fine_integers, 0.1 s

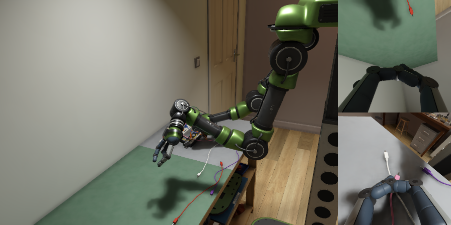R 459 -163 822, -65 -48 -58, -73 61 31, 0, tips 0 -9 148, 12 -22 98, -12 11 144. L 480 495 1038, 28 57 -77, -75 63 19, 0, tips 0 18 145, 12 21 97, -12 -20 147. Base. Camera -52 1223 1624, 50 -78 -39, -85 -52 -7
45934,-16263,82176,10856,-19102,1345,0,0,-920,14759,1151,-2153,9762,-1152,1066,14449,48007,49473,103839,-10087,23503,5923,0,0,1758,14546,1151,2138,9713,-1152,-1980,14666,0,0,0

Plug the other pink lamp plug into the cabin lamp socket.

45853,-16307,84374,10856,-19103,1316,0,0,279,14295,1152,-2120,9696,-1151,-626,13643,47991,49459,103879,-10086,23495,5924,40,0,1810,14562,1151,2138,9784,-1151,-1969,14671,-3,-26,-5
